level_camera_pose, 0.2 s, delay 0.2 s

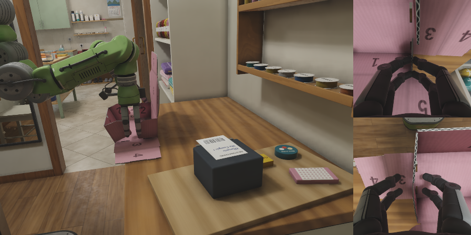R -164 304 805, 0 100 0, -17 0 98, 45, tips 18 -31 147, 18 30 146, -18 30 146, -18 -30 147. L -160 280 1040, 51 86 9, -17 0 99, 0, tips 18 6 145, 18 -7 145, -18 -5 145, -18 4 145. Base. Camera 1193, -2 32 95, 100 6 0
R459576451500600500483500598045t500500500i500500500m500500500r500500500 L460570510551586509483500599000t500500500i500500500m500500500r500500500 B500500500

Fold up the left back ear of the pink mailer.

R459577451500600500483500598045m500501501r500500501 L460572510550586509483500598000t501476484i500536475m500534476r500465475
